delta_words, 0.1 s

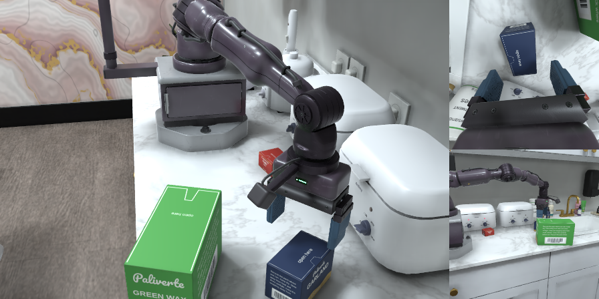R 119 417 538, 0 100 1, -80 -1 59, 88. Camera 535, 0 48 88, 100 0 0

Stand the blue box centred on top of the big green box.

R left 2 down 17 near 9 cw 2
